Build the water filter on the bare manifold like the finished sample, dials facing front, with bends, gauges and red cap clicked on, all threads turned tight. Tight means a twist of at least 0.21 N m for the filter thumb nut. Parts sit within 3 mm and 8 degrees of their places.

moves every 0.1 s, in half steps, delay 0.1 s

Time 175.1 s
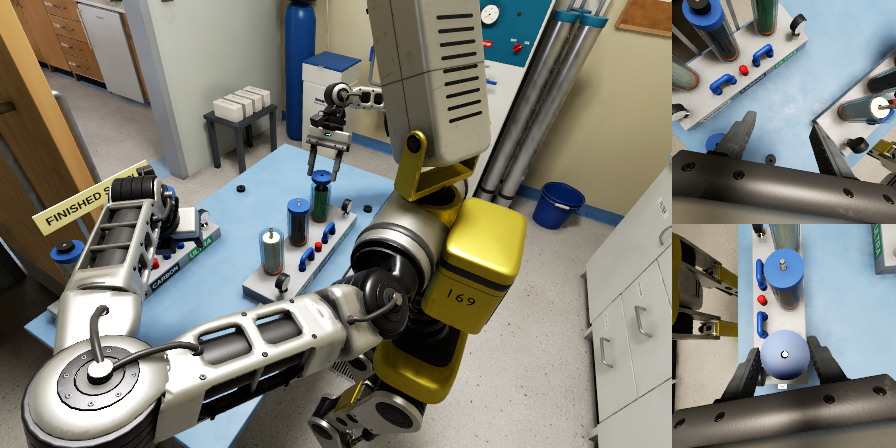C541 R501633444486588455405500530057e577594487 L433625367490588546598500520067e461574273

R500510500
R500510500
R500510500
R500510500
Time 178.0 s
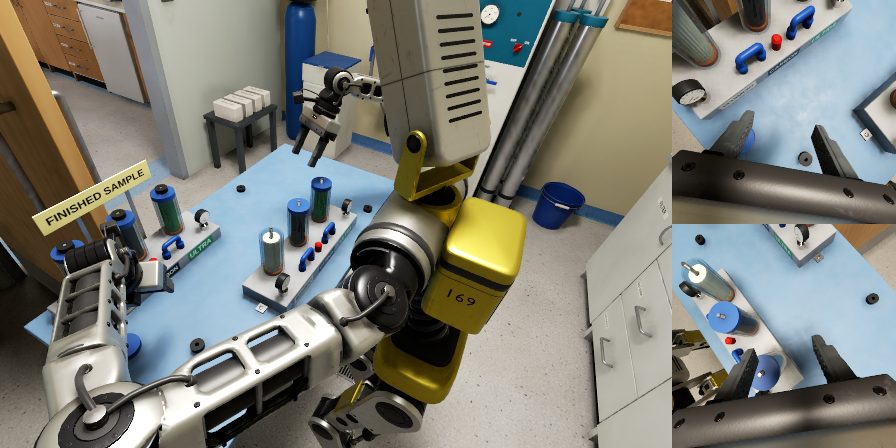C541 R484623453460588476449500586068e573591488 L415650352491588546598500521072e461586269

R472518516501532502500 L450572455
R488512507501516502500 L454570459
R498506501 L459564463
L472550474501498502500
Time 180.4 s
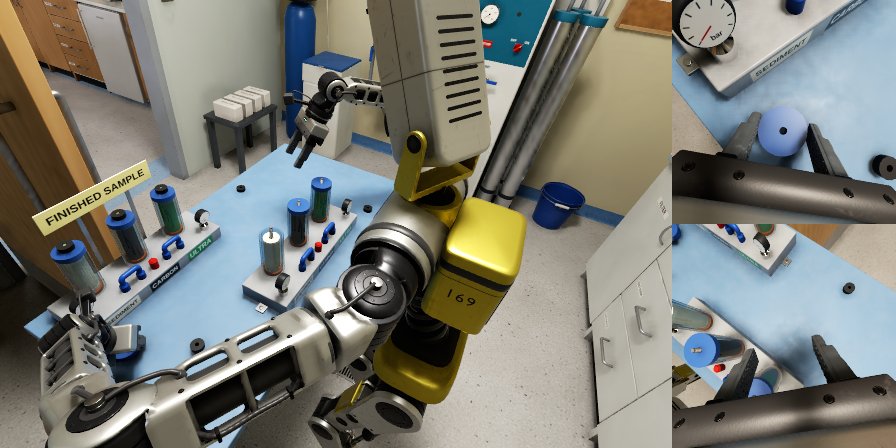C541 R480625455456588483463500593068e571592488 L403676341489588546598500522056e457594273

L500492500500500500490
L500476500500502500490
L508452507500506500500
L523426517500510500500
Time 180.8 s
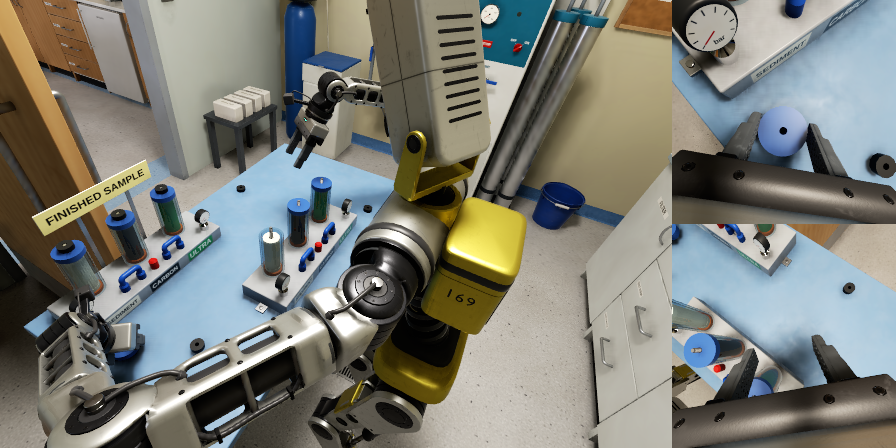C541 R480625455456588483463500593068e571592488 L403672341490588546598500521056e458593271

L537416530500512500500
L551420538499514498500
L560428547499516498500
L568434552502516499500e504472500
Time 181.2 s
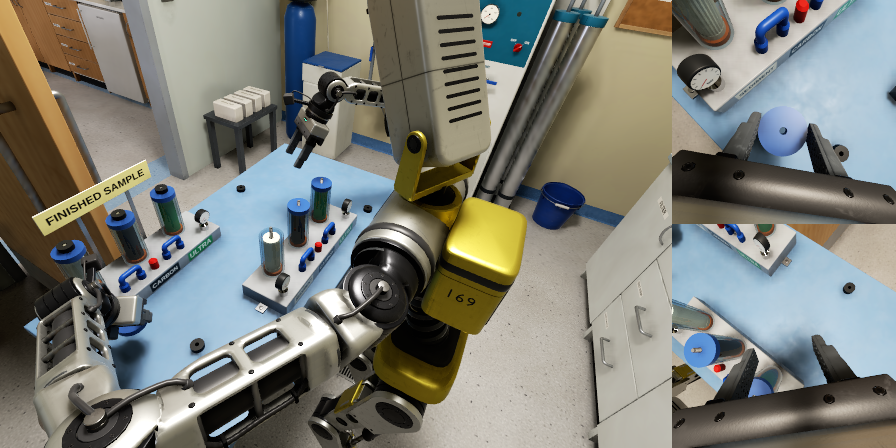C541 R480625455456588483463500593068e571592488 L413655348494588546599500512056e460588269

L572442556502516499500e500474504
L573446558500516500500e496478509
L574450559500516500500e490476519
L577452560499516498500
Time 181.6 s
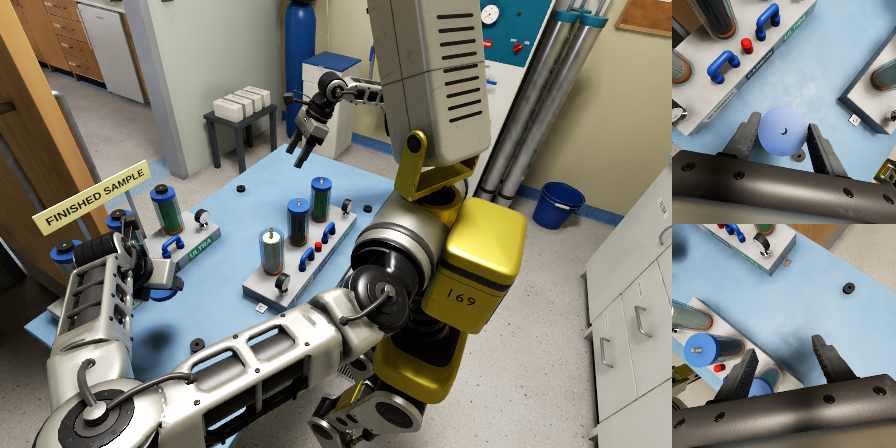C541 R480625455456588483463500593068e571591488 L428642360500588547600501500056e460582271

L579456559499516498500
L580460561502514499500
L580464561502514499500
L581466563502516499500e484460550
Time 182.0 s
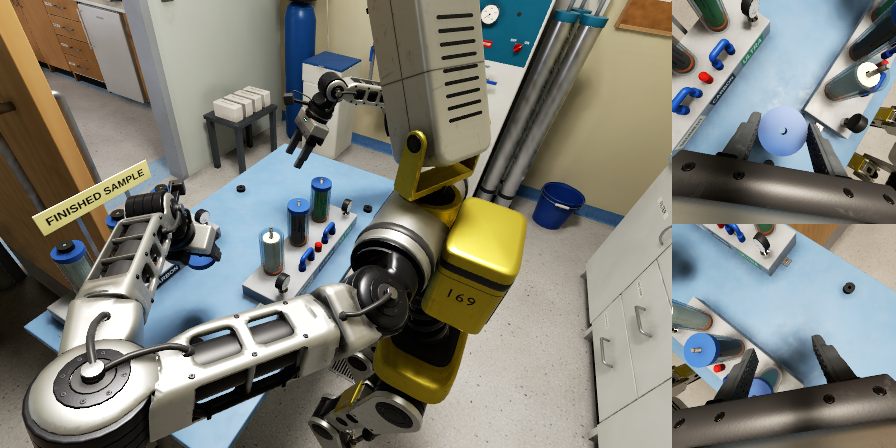C541 R480625455456588483463500593068e571592488 L446632373505588546599500488056e456576278

Re502492499 L582468564500516500500
L583474563500516500500
L577482560502514499500
L571492554502512499500
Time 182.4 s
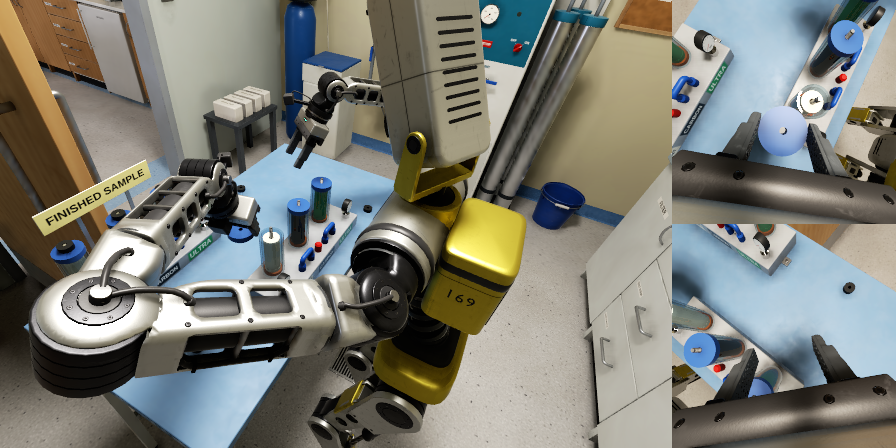C541 R480625455456588483463500593068e571590487 L464626387511588545597500476056e453567292

L553504542502510499500
L528516521500506500500
L510516506500504500500
L503508501
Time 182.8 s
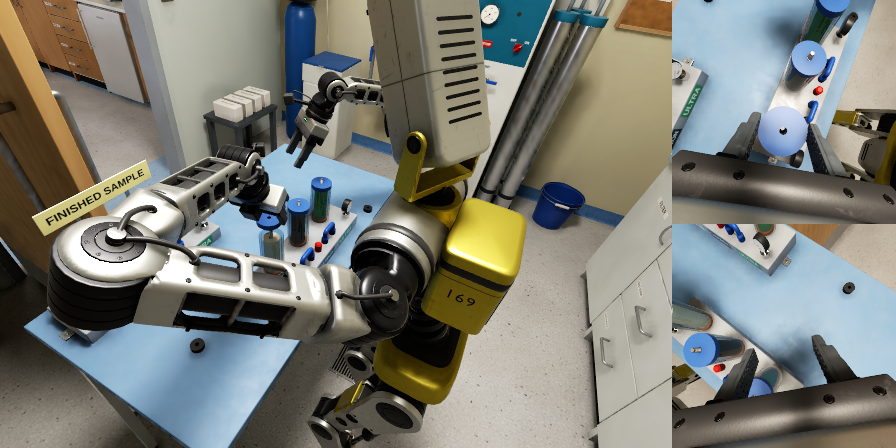C541 R480625455456588483463500593068e571591487 L474628394514588545596500471056e452566300

L500502500
hold
hold
L500502500
L498506501
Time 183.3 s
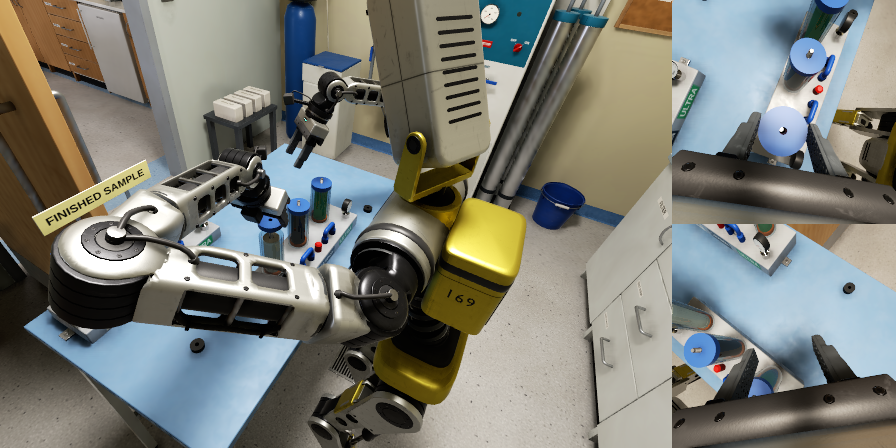C541 R480625455456588483463500593068e571591487 L474629394514588545595500470056e452566300

L498510501
L498510501
L500512500
L502512499e499496503
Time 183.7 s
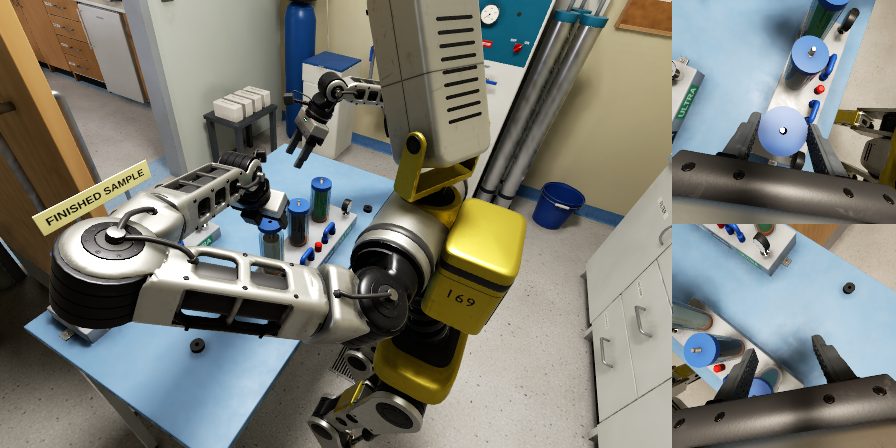C541 R480625455456588483463500593068e571591488 L474631394514588545595500470056e451567301

L502512499
R500500500 L500510500
L500510500
L500510500
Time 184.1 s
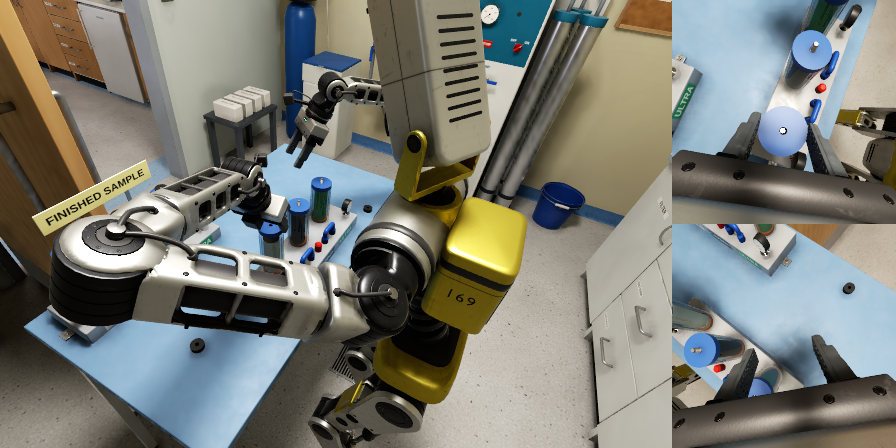C541 R480625455456588483463500593068e571590488 L474633394514588545595500470056e451567302

L500512500
L500510500
L500510500
L500510500
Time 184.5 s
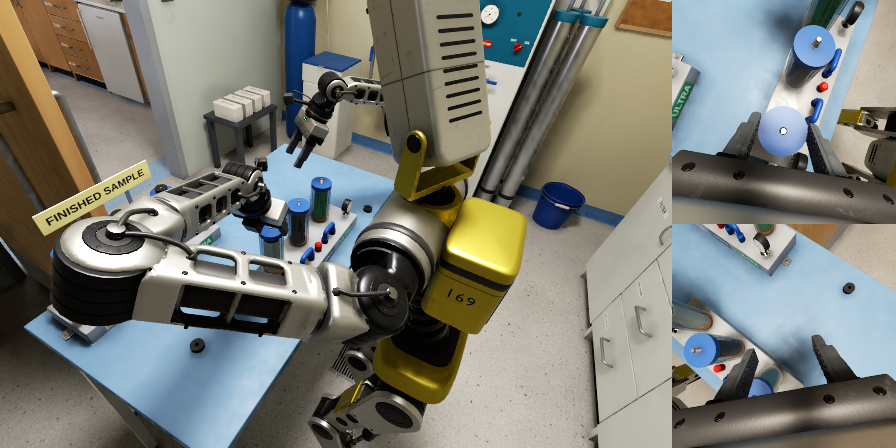C541 R480625455456588483463500593068e571590488 L474636394514588545595500470056e450568302

L500510500
L499512498
L499510498
hold
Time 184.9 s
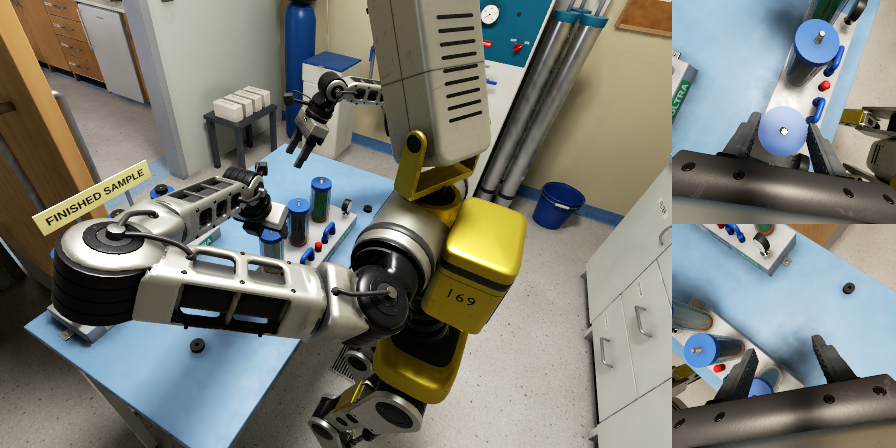C541 R480625455456588483463500593068e571590488 L474638394514588545595500470056e450568302

hold
L500500500
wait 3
L500500500500500500511
hold
hold
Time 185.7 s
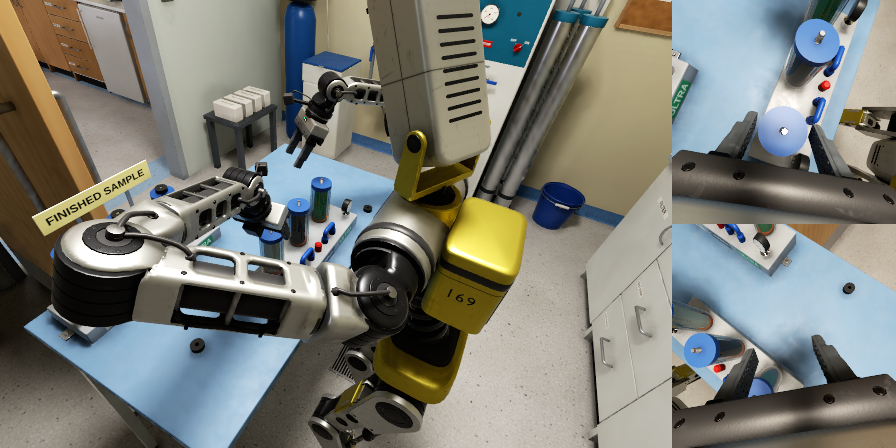C541 R480625455456588483463500593068e571590488 L474638394514588545595500470067e450568302

hold
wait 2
L500486500
L496472497498498501500
L490466485494492501500
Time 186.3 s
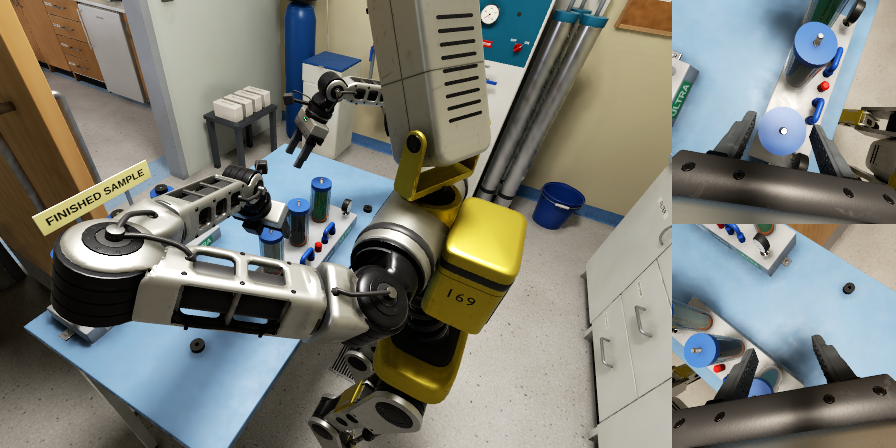C541 R480625455456588483463500593068e571590488 L474635394513589544596500471067e450567302

L479470470491486500477
L463490445488480502500
L449512425484476504500
L443532417481474504500e516510446
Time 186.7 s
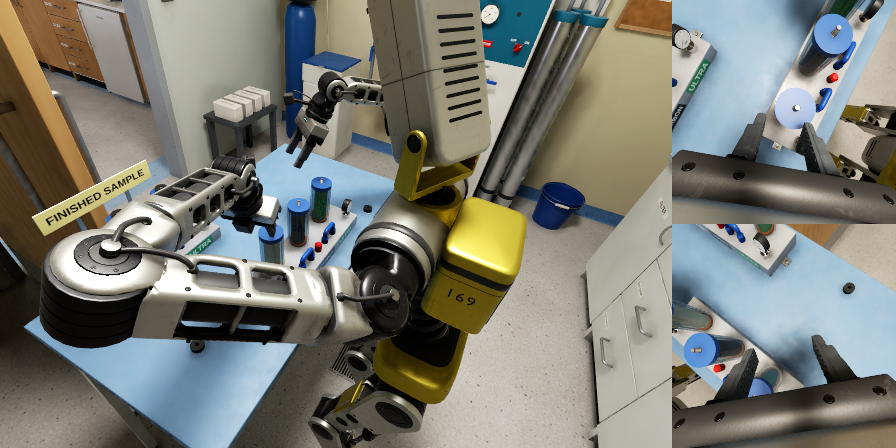C541 R480625455456588483463500593068e571590488 L466632383506592538599500485044e453567292

L443544417480474502500e514514451
L446550420479474500500e511520457
L449554421481474499500e507536459
L451560424481472499500e504546461
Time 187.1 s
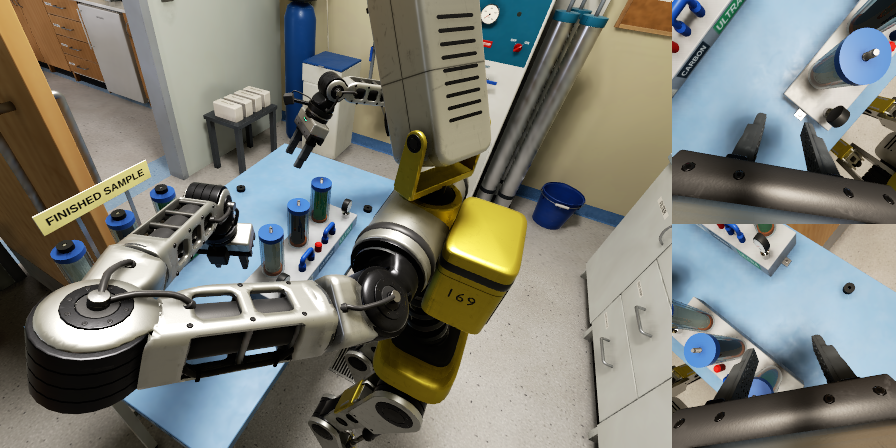C541 R480625455456588482463500593068e571590488 L454643365499597525600499505044e456572282

L452564426481472499500e501554470
L454568430480474497500e501546477
L459572434480474497500e499546482
L465576442482474496500e495542496
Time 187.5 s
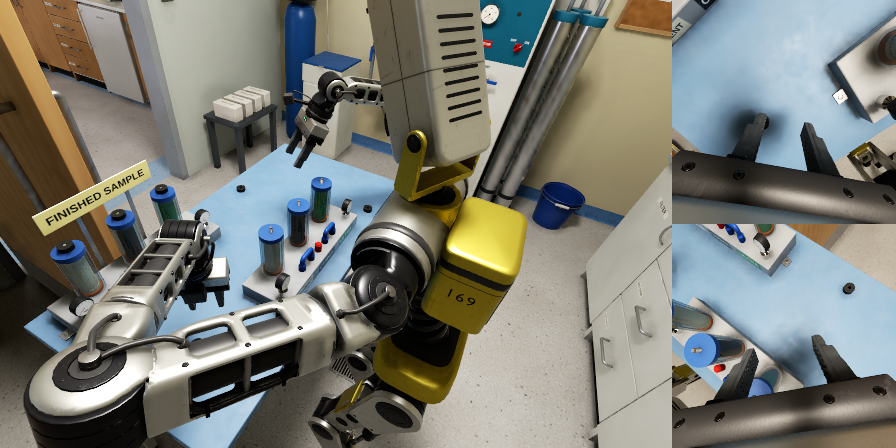C541 R480625455456588483463500593068e571590488 L443658350498599510597500525044e456583276

L471576452484476495500e491540505
L483562470488482495500e490530508
L495542487494490497500e493518508
L499520498
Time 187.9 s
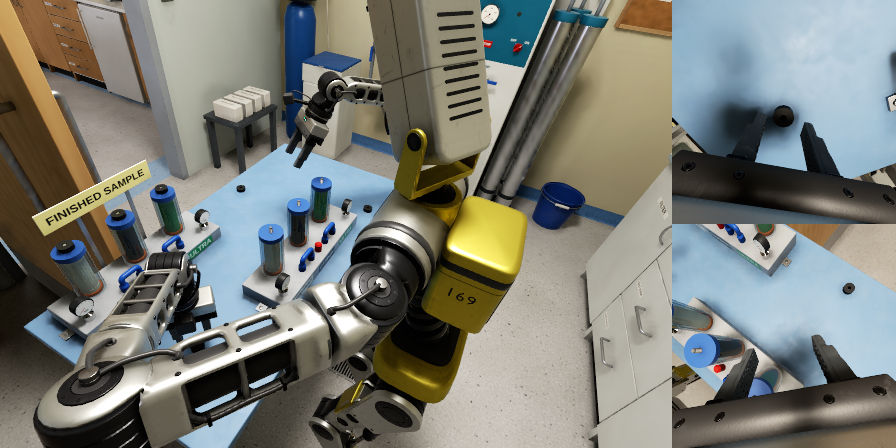C541 R480625455456588483463500593068e571590488 L439672342501600500592499538044e454589277

hold
hold
hold
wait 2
L502514499
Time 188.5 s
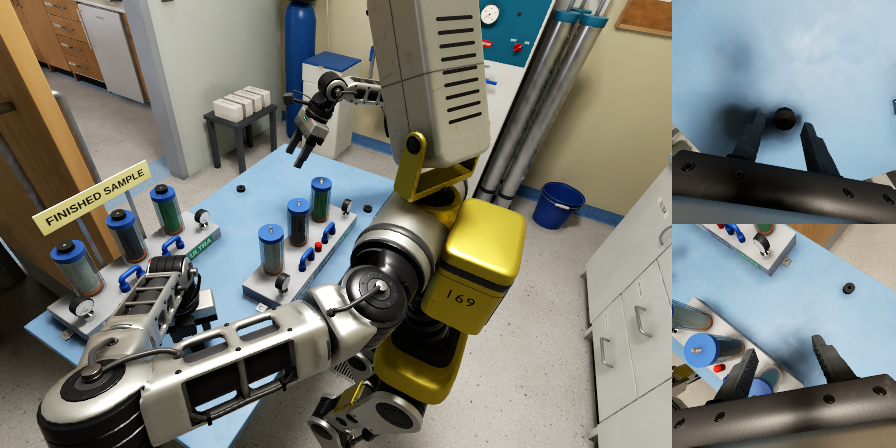C541 R480625455456588483463500593068e571591487 L439672343500600500592499538044e454590277

L502526499498500501495
L500528500
L500524500
hold
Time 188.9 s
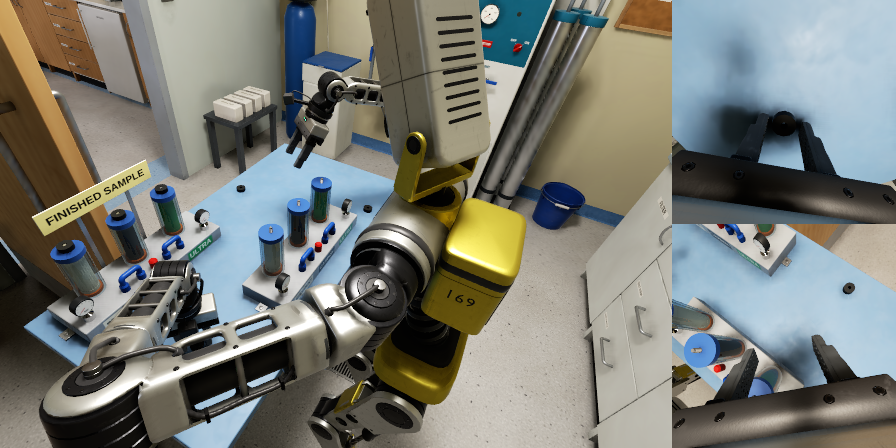C541 R480625455456588483463500593068e571591487 L439677343500600500592500538039e453592279

L499504498
hold
L500500500
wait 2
L500500500500500500461
hold
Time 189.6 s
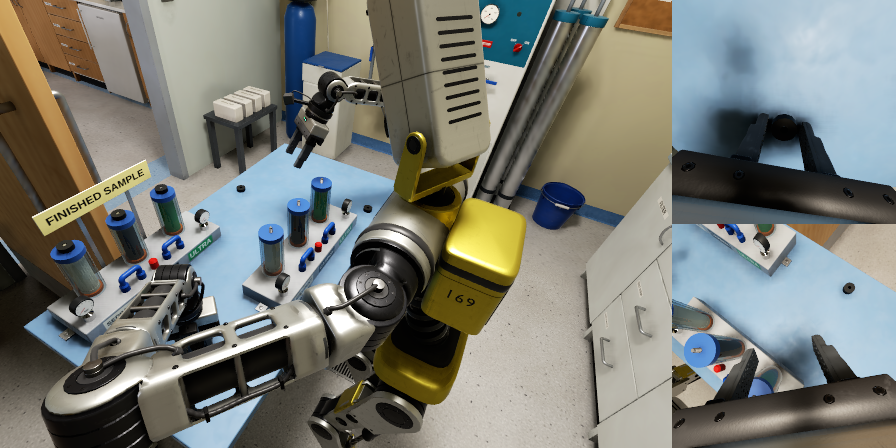C541 R480625455456588483463500593068e571591487 L440678343500600500592500538039e453592279

hold
hold
L500490500
L500474500
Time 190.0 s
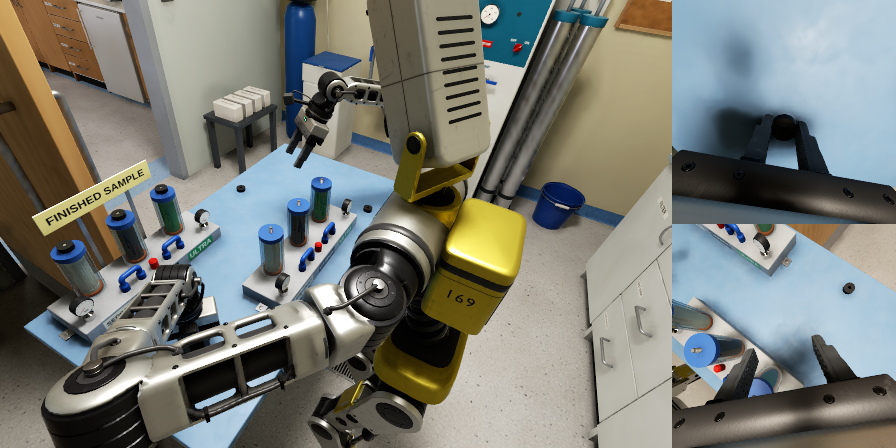C541 R480625455456588483463500593068e571591487 L440678342500600500592500538028e453592279

L504450507
L512424518
L520410532
L530410545e492458523
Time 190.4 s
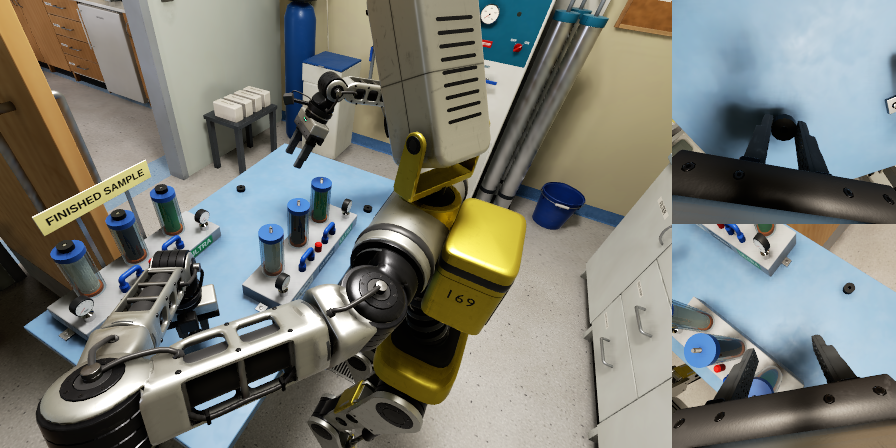C541 R480625455456588483463500593068e571591487 L441665345500600500592500538028e454587278

L536418556e486452537
L541424562
L545430569
L547436572
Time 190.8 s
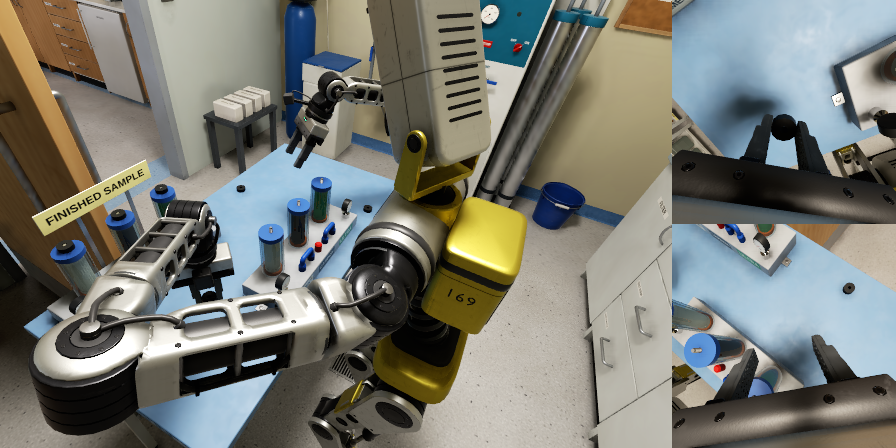C541 R480625455456588483463500593068e571590488 L450647358500600500592501538028e451577289

L549440576
L550444577
L552452581e498458583
L555458582e504462589
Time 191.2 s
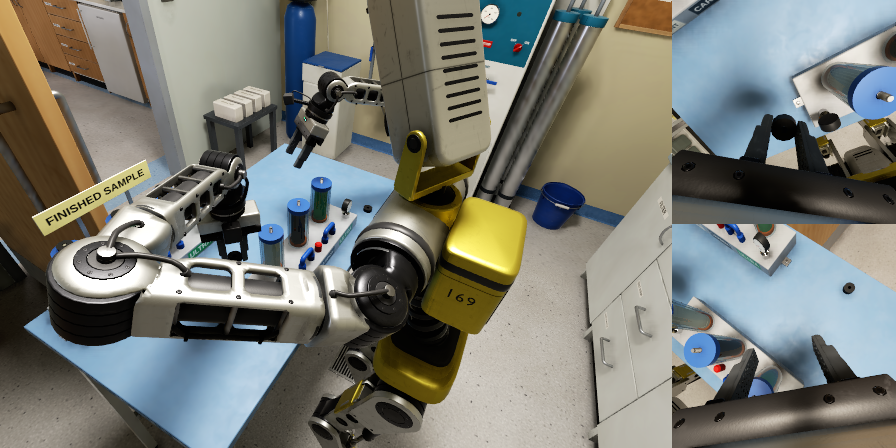C541 R480625455456588483463500593068e571590487 L461634374500600499592500538028e449568307

L553468578e508470585
L547482572e510480579
L535498554
L517514527
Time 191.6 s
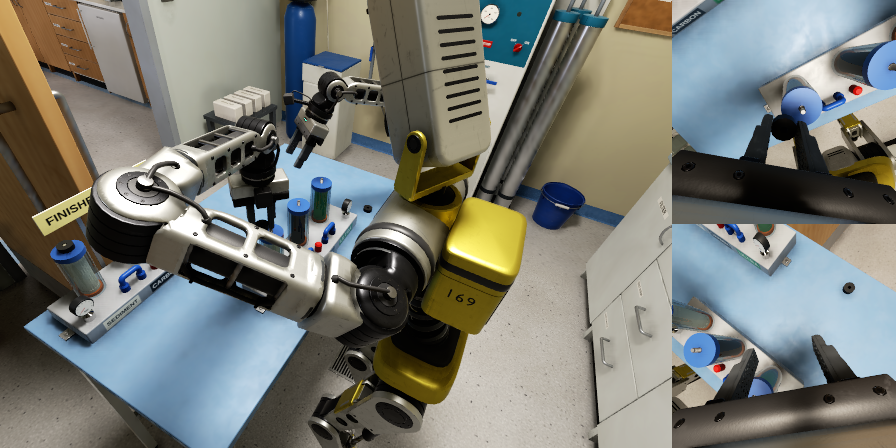C541 R480625455456588483463500593068e571590488 L472628391500600499592500538028e452563324

L505518509
hold
hold
hold
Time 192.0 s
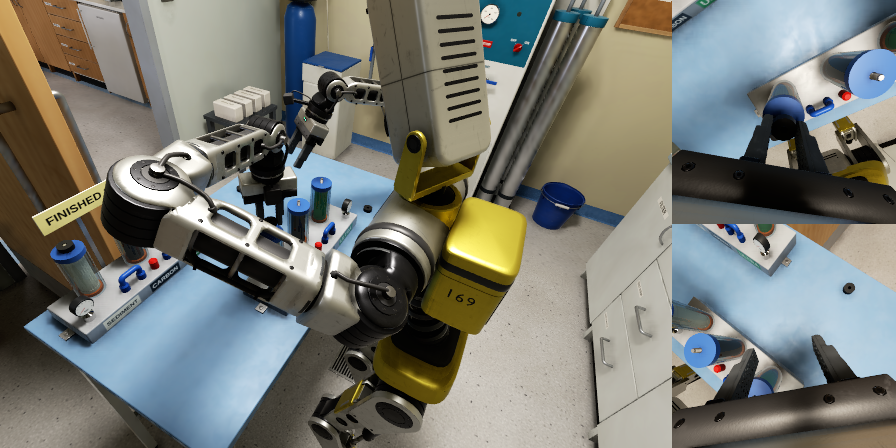C541 R480625455456588483463500593068e571590487 L474631393500600500592500538028e451564325

L499504498
L499508498
L498510501
L498510501
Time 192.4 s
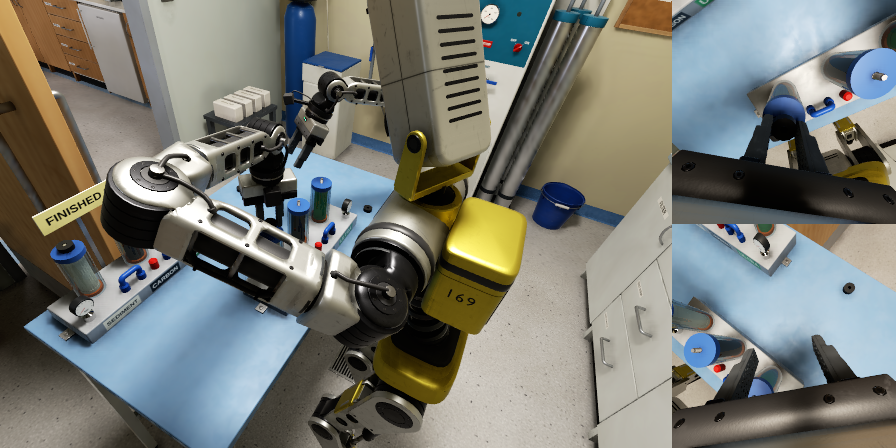C541 R480625455456588483463500593068e571590488 L473632393500600500592500538028e451565325

L500510500
L500512500
L500512500
L500512500
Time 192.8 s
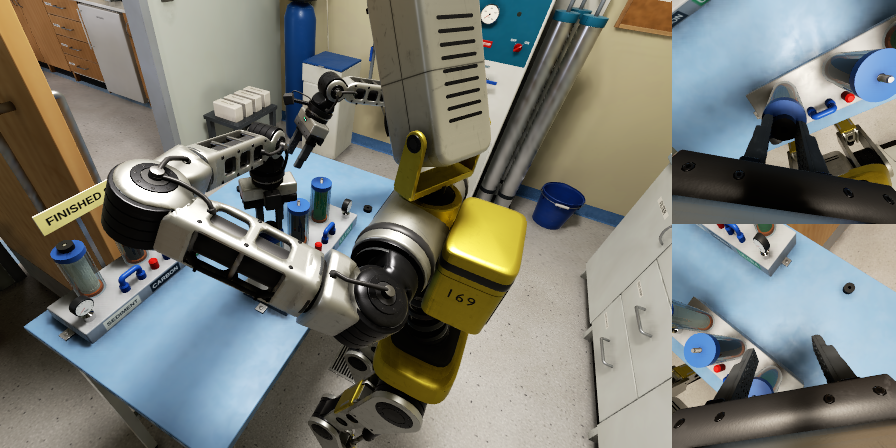C541 R480625455456588483463500593068e571590488 L474634393500600500592500538028e451566326

hold
L498508501
L500500500
hold
hold
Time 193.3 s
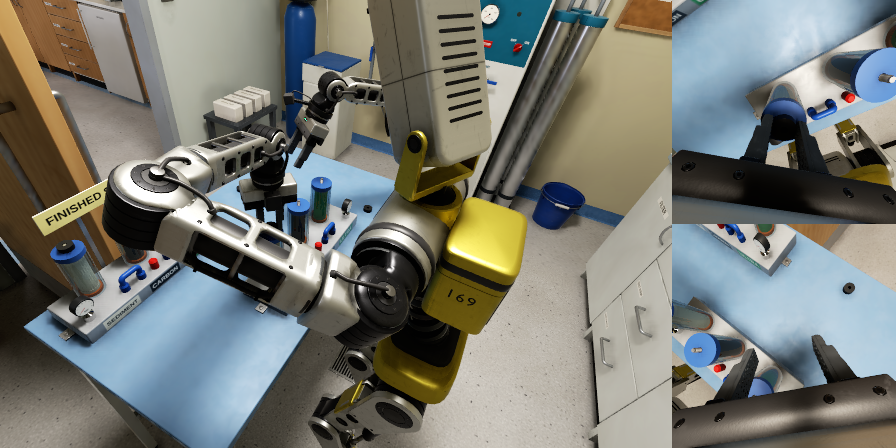C541 R480625455456588483463500593068e571590488 L474634393500600500592500538028e451566326

hold
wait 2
R490510506500504500477
R477520515502506499500
R456536529501512497500
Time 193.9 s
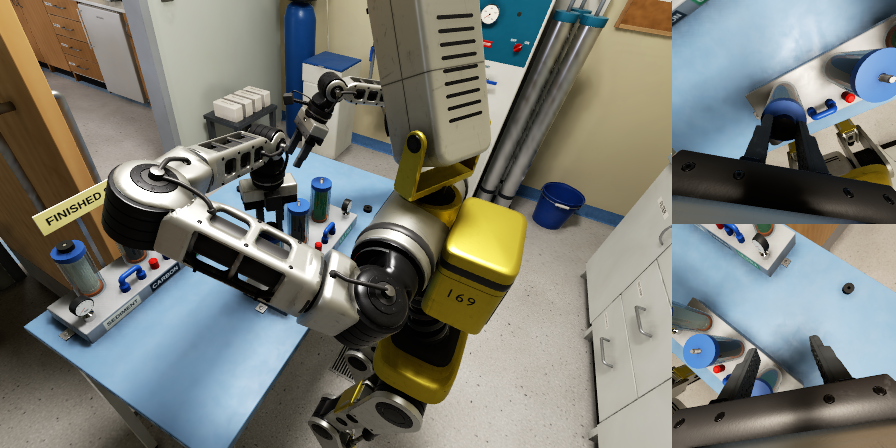C541 R478627456456588484464500593045e569591488 L474634393500600500592500538028e451566326

R440550540500518496500
R431556545501520497500
R428556547503520496500
R426556548503520496500
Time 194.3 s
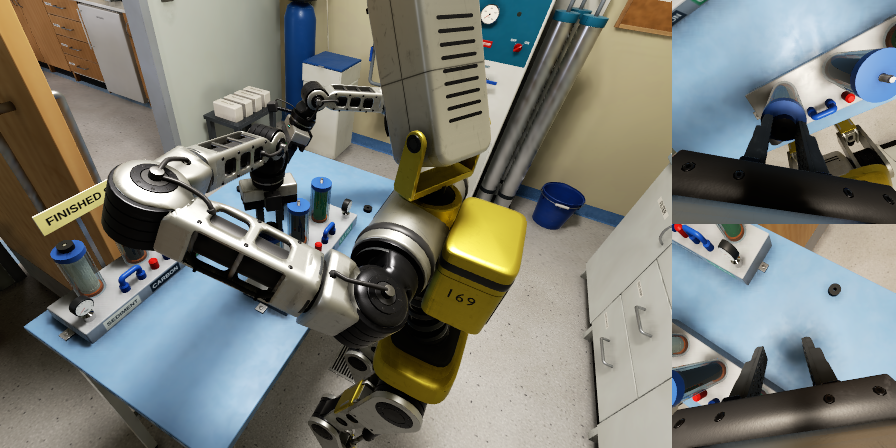C541 R465637465457590489477500597045e557594486 L474634393500600500592500538028e451566326

R426556548501520497500
R426558548501522497500e428514478
R426558548501522497500
R428558547501520497500
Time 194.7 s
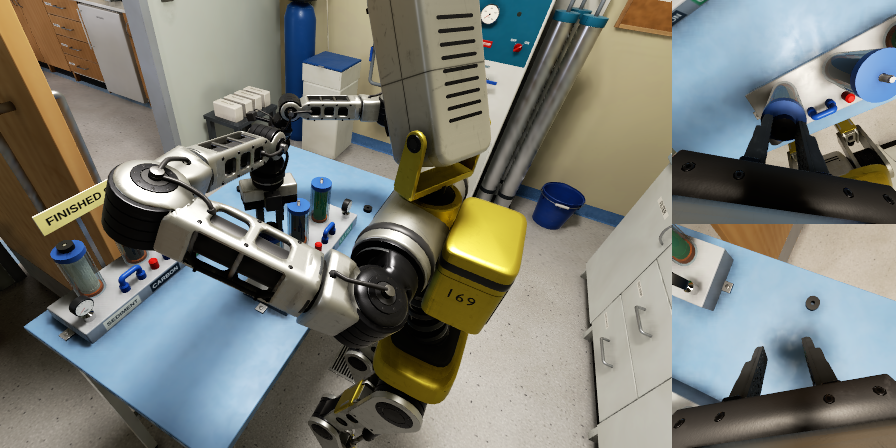C541 R449650476459591496492500600045e542598482 L474634393500600500592500538028e451566326

R432562547501520497500
R436564542501520497500
R444566536501520497500
R464554522501514497500
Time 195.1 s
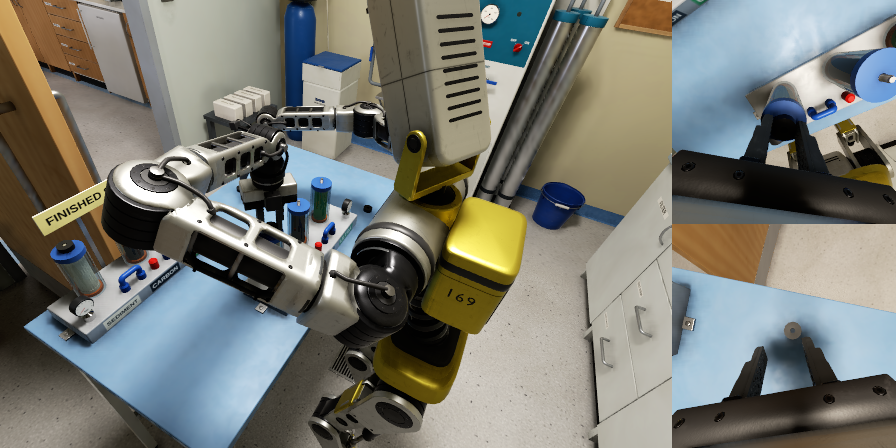C541 R435664485462592502507501600045e525605471 L474634393500600500592500538028e451566326

R483538511502508499500
R496520505
hold
hold
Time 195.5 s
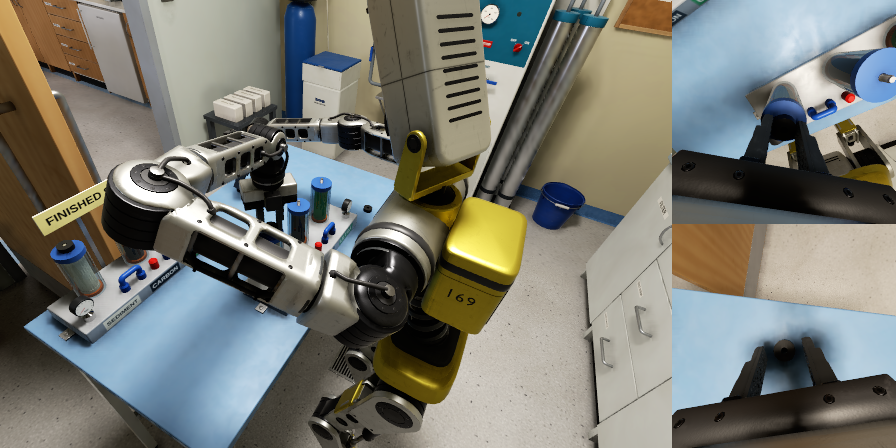C541 R432671488463593505512500599045e521608468 L474634393500600500592500538028e451566326

R498498501
hold
hold
R499512498
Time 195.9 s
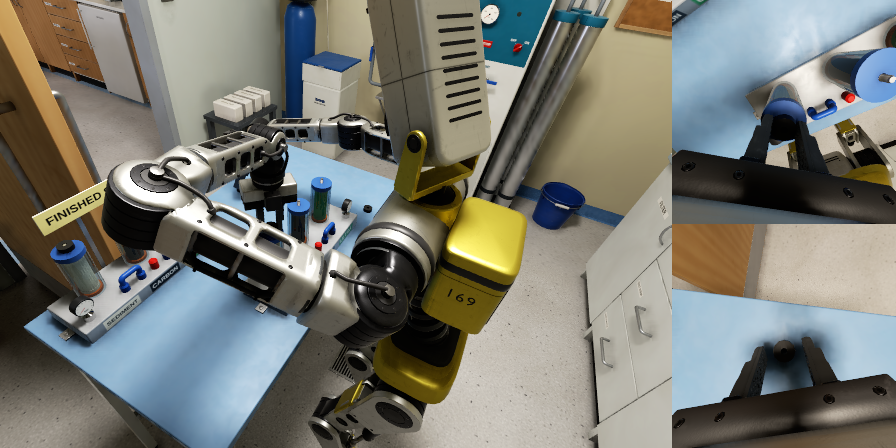C541 R432671488463593505512500599045e521608468 L474634393500600500592500538028e451566326

R498526497500500500495
R500530496
R502524499
R500514500
